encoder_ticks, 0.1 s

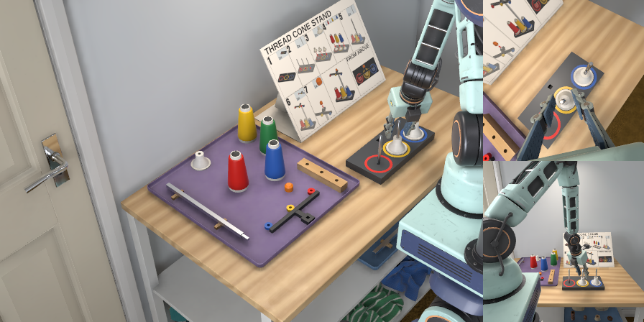R joints 50 41 12 128 28 -13 -33, 396 -297 94, 30 -25 -92, -62 -79 1, 40. Torso joints 438. Base. Camera -394 1028 1287, 56 -52 -65, -72 -69 -7
2613,2509,2180,3509,2370,1899,1670,40,438,0,0,2048

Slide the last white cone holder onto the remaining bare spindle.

2555,2417,2122,3525,2405,1979,1665,44,438,0,0,2048
